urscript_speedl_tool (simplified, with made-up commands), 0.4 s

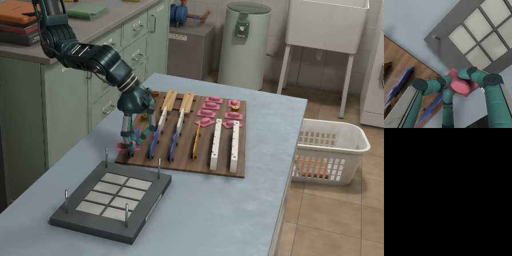R -96 695 1327, 10 99 -9, -99 10 -4, 23, tips 0 -2 149, 25 14 152, -25 14 152. Base. Camera 800, 3 44 90, 100 -8 0

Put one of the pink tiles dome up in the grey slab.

speedl(in_tool([0.138, 0.072, 0.119, -0.22, -0.16, 0.62]), a=5)
rq_move(241)
set_thumb([0.000, 0.000, 0.000])
set_index([0.000, 0.000, 0.000])
set_middle([0.000, 0.000, 0.000])
set_base([0.000, 0.000, 0.000])
